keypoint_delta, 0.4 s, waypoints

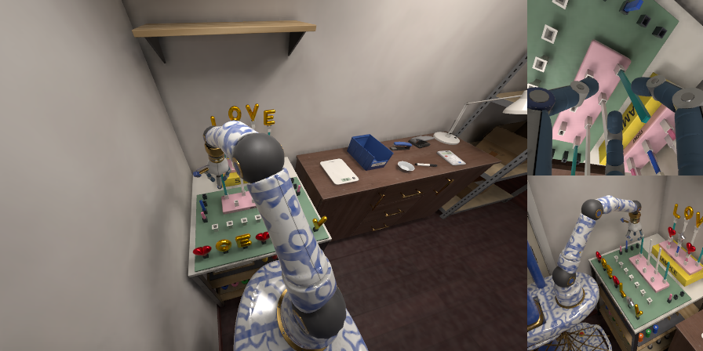R -200 578 540, -13 99 10, -23 -13 96, 39, tips 0 -28 147, 24 14 146, -24 14 147. Base. Head -14 45. Camera 814, 0 71 71, 100 0 0

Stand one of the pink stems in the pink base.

R408610430504499484502504493t500499500i500499500m500500500 B500500500
